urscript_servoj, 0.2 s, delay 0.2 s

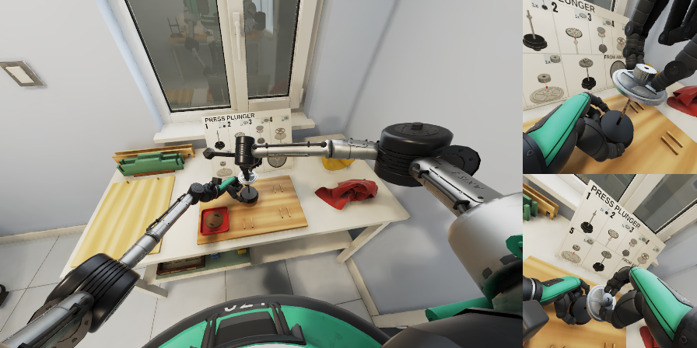R joints 76 24 -96 91 38 -75 89, 527 -30 956, 0 -1 -100, 98 -19 0, 28, tips 15 25 125, 24 68 125, 7 69 126, -10 42 57, -22 41 52. L joints 33 12 -41 51 92 -36 -15, 532 -17 826, -19 -74 -65, -97 25 0, 41, tips 16 -8 124, 16 -83 125, 6 -45 63, -10 -43 56, -22 -41 51. Torso joints 377. Base. Head -9 47. Camera 86 -12 1434, 66 -10 -74, -15 -99 0
servoj([1.3272, 0.4156, -1.6815, 1.5901, 0.6556, -1.3139, 1.5602]) # right
rq_move(180) # right
set_thumb([0.015, 0.025, 0.125]) # right
set_index([0.024, 0.068, 0.125]) # right
set_middle([0.007, 0.069, 0.126]) # right
set_ring([-0.010, 0.042, 0.057]) # right
set_little([-0.022, 0.041, 0.052]) # right
servoj([0.5682, 0.2158, -0.7154, 0.8935, 1.6027, -0.6326, -0.2598]) # left
rq_move(147) # left
set_thumb([0.016, -0.008, 0.124]) # left
set_index([0.016, -0.083, 0.125]) # left
set_middle([0.006, -0.045, 0.063]) # left
set_ring([-0.010, -0.043, 0.056]) # left
set_little([-0.022, -0.041, 0.051]) # left
set_torso([0.377])
set_base([0.000, 0.000, 0.0000])
set_head([-0.1514, 0.8148])

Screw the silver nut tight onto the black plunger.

servoj([1.4282, 0.5852, -1.7905, 1.5982, 1.0215, -0.7154, 0.6621]) # right
rq_move(170) # right
set_thumb([0.015, 0.023, 0.125]) # right
set_index([0.024, 0.070, 0.125]) # right
set_middle([0.007, 0.070, 0.126]) # right
set_ring([-0.010, 0.040, 0.064]) # right
set_little([-0.021, 0.040, 0.058]) # right
servoj([0.5679, 0.2070, -0.7136, 0.8742, 1.6057, -0.6306, -0.2751]) # left
rq_move(188) # left
set_thumb([0.015, -0.042, 0.118]) # left
set_index([0.018, -0.051, 0.118]) # left
